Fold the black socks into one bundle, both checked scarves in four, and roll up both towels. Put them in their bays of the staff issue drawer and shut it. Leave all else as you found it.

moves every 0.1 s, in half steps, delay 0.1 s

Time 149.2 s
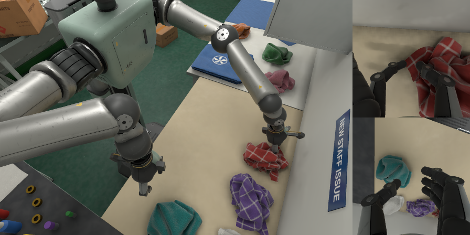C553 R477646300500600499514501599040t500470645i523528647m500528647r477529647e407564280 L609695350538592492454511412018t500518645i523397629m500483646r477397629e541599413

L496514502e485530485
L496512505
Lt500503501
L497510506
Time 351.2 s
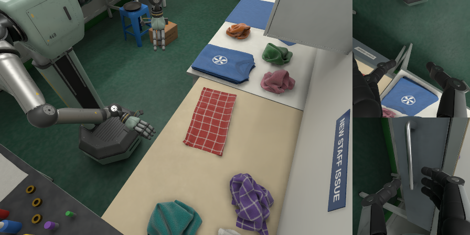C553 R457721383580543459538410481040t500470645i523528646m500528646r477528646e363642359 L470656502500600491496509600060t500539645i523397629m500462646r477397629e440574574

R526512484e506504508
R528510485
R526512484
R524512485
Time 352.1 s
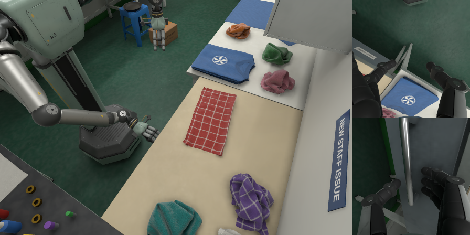C553 R467725378581543459538410481040t500470645i523528646m500528646r477528646e365645362 L469656502500600491496509600060t500539645i523397629m500462646r477397629e440574574

hold
Rt500505499i500497500m500497500r500497500
Rt500506499i500496500m500496500r500495500
Ri500496500
Rt500505500i500496500m500496500r500496500
Rt500504500i500496500m500496500r500496500
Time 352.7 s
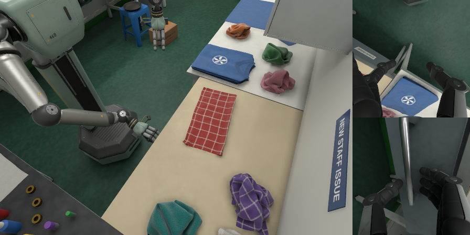C553 R467725378581543459538410481032t500475645i523524646m500524646r477523646e364645362 L470656502500600491496509600060t500539645i523397629m500462646r477397629e440574574

Rt500504500i500496500m500496500r500496500
Rt500505500i500496500m500496500r500496500
Ri500496500m500496500r500496500
Rt500504500i500496500m500496500r500496500
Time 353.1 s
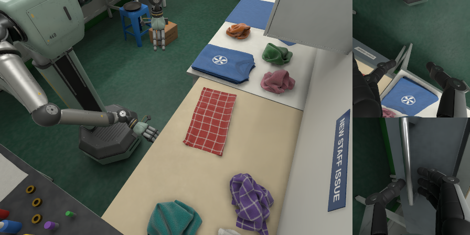C553 R467725378581543459538410481023t500479645i523520646m500520646r477519646e364645362 L470656502500600491496509600060t500539645i523397629m500462646r477397629e440574574

Rt500504500i500496500m500496500r500496500
Rt500504500i500496500m500496500r500496500
Rt500504500i500496500m500496500r500496500
Rt500504500i500496500m500496500r500496500
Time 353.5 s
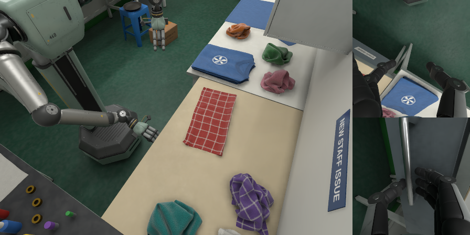C553 R467725378581543459538410481014t500484645i523515646m500515646r477514646e364645362 L470656502500600491496509600060t500539645i523397629m500462646r477397629e440574574

Rt500499500i500496500m500496500r500496500
Rt500499500i500496500m500496500r500496500
Ri500496500m500496500r500495500
Ri500496500m500496500r500495500
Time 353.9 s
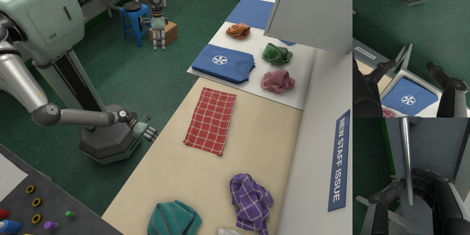C553 R467725378581543459538410481009t500484645i523511646m500511646r477510646e364645362 L470656502500600491496509600060t500539645i523397629m500462646r477397629e440574574

Ri500496500m500496500r500495500
Ri500496500m500496500
Rt500501500i500501500m500501500r500499500
Rt500510496i500497498m500497498r500496498
Rt500519491i500493496m500493496r500491495
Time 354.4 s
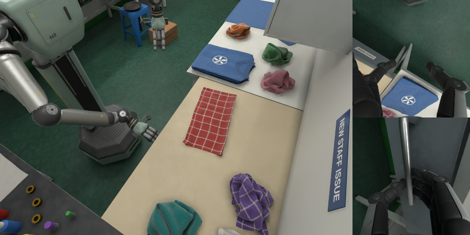C553 R467725378581543459538410481005t500484645i523507646m500507646r477506647e365645362 L470656502500600491496509600060t500539645i523397629m500462646r477397629e440574574

Rt500523488i500489495m500489495r500488494
Rt500521489
Rt500519491r500489495
Rm500491496
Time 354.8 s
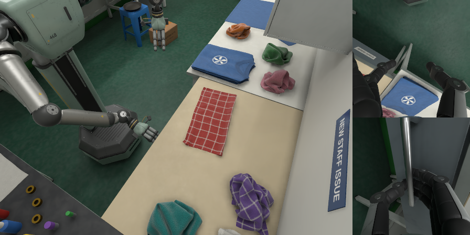C553 R467726378580543459539410481000t500489643i523504645m500504645r477503645e365645362 L470656502500600491496509600060t500539645i523397629m500462646r477397629e440574574

hold
Ri500491496
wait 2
R491492505
R486492507
R480492510
R475492513t500520490
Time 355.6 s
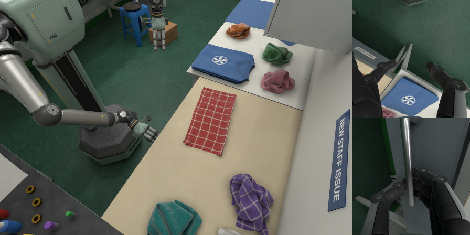C553 R467726378581543459538410481000t500489643i523504645m500504645r477503646e365645362 L470657502500600491496509600060t500539645i523397629m500462646r477397629e440574575

R468492517
R463492519
R459492521e500496496
R456492523
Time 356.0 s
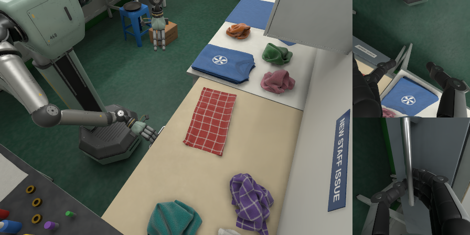C553 R463726380581543459538410481000t500489644i523504645m500504645r477503646e364645362 L470656502500600491496509600060t500539645i523397629m500462646r477397629e440574575

R452492525
R447492528
R443492530
R440494531e484516504
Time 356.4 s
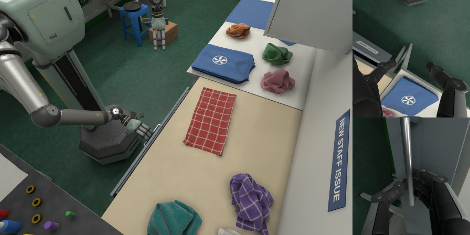C553 R455726384581543459538410481000t500489644i523504645m500504645r477503646e363645361 L470656502500600491496509600060t500539645i523397629m500462646r477397629e440574575

R438494532e476524506
R436494533e475526508
R434494534e470532511
R433494535e460538514
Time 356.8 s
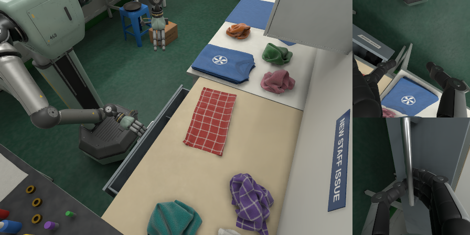C553 R445726389581542459538409481000t500489644i523504645m500504645r477504646e360649363 L470656502500600491496509600060t500539645i523397629m500462646r477397629e440574575

R431494536e454538515
R431496536500498500500e447540519
R433496535e442538519
R433496535e434540521
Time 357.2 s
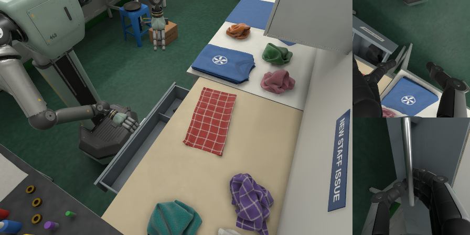C553 R434726395581542459538409481000t500490644i523504646m500505645r477504646e350657366 L470656502500600491496509600060t500539645i523397629m500462646r477397629e440574575

R433496535e420542524
R433496535e413540527
R436496533e417532527
R439496530e425524525
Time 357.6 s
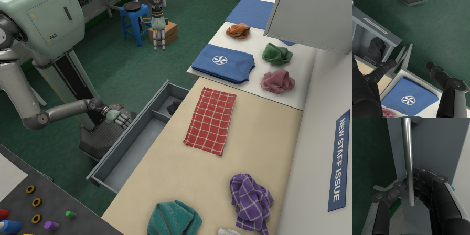C553 R423726401581542459538409481000t500490644i523505646m500505645r477504646e335665371 L470656502500600491496509600060t500539645i523397629m500462646r477397629e440574575

R442496528e433520523
R444496527e440514522
R448496525e445510520
R451496523500498500500e453508518
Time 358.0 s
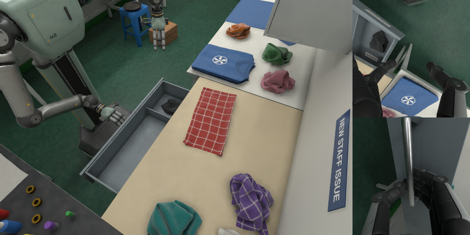C553 R414726405581542458538409481000t500490644i523505646m500505645r477504646e322669377 L470656502500600491496509600060t500539645i523397629m500462646r477397629e440574575

R457496520e460506514
R458496519e464504514
R460496519e466504513
R462496518e466502513
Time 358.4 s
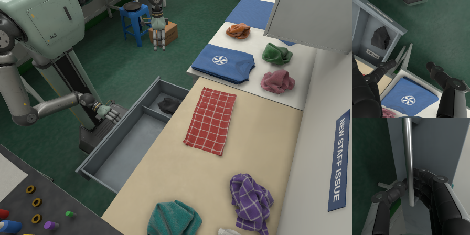C553 R408726408581542459538409481000t500490644i523505646m500505645r477504646e314671380 L470656502500600491496509600060t500539645i523397629m500462646r477397629e440574574

R464496517e470500511
R464496517e473500509
R465496516e473500509
R469496514e472500510
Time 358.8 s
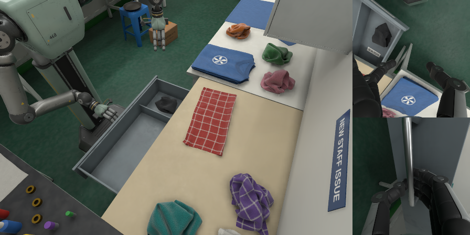C553 R403726411581542459538409482000t500490644i523505646m500505645r477504646e309671383 L470656502500600491496509600060t500539645i523397629m500462646r477397629e440574574

R474496511
hold
hold
hold
R479496507
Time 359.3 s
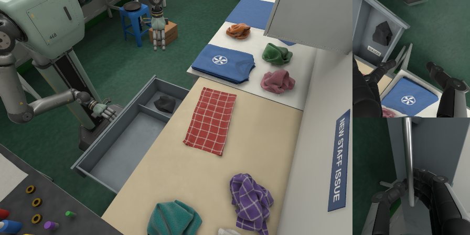C553 R402726412581542458538409481000t500490644i523505646m500505645r477504646e306672384 L470656502500600491496509600060t500539645i523397629m500462646r477397629e440574574

R473496509e477498508
R469496514e468498512
R469496514e470498511
R468496512e472498510
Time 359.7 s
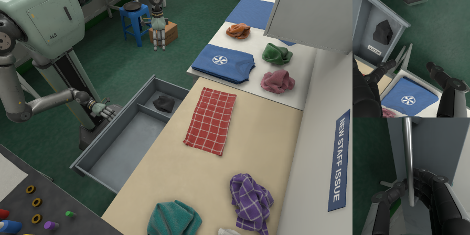C553 R399726413581542458538409481000t500490644i523505646m500505645r477504646e303672386 L470656502500600491496509600060t500539645i523397629m500462646r477397629e440574574

R470496511e472496510
R468496512e472496510
R468496512e472496510
R468496512e472496510
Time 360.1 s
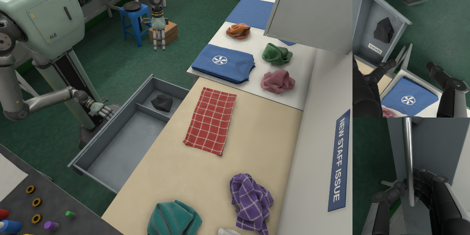C553 R396726414581542458537409481000t500490644i523505646m500505645r477504646e298671388 L470656502500600491496509600060t500539645i523397629m500462646r477397629e440574574

R470496511e472494510
R468496512e472494510
R470496511e473494509
R475496508e480494506
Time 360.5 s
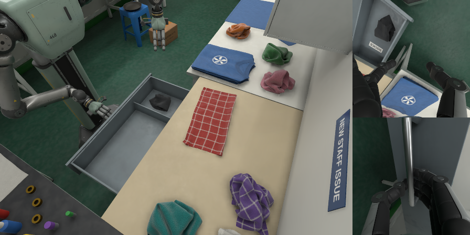C553 R393726416581542458537409481000t500490644i523505646m500505645r477504646e294671391 L470656502500600491496509600060t500539645i523397629m500462646r477397629e440574574

hold
hold
hold
R487496505t500510496i500495498m500495498r500494498 L496498500500508500500
R490498503t500499500i500499500m500499500r500499500e487496505 L496496500500516500500
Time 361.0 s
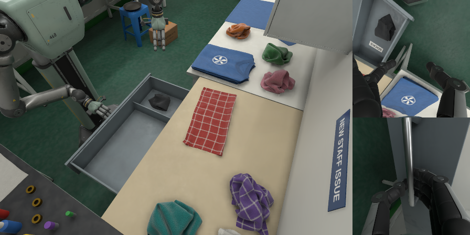C553 R392726416581542458537409481000t500490644i523505646m500505645r477504646e292671392 L470656502500600491496509600060t500539645i523397629m500462646r477397629e440574574

R492498502i500501500m500501500r500501500e481496507 L496496500502520499500
R494498501e483496507 L497498499502520499500
R496498500t500500499i500501499m500501499r500501499e485498506 L499498498500520500500
R497498499t500499499e488498506 L499498498500518500500
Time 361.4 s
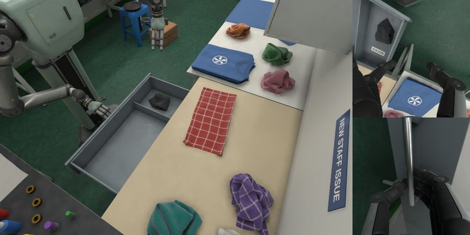C553 R392725416581542458538409481001t500488644i523507647m500507646r477506647e290670394 L469656502499600492510508599060t500539645i523397629m500462646r477397629e441574573

R498498501t500495499i500505499m500505499r500505499e488498506 L497498499502518499500
Rt500490500i500512500m500512500r500511499e487496509 L497498499502520499500
Rt500486501i500516500m500517500r500517500e487496509 L497498499500520500500
Rt500486501i500515501m500515501r500516501e489496508 L497498499500520500500
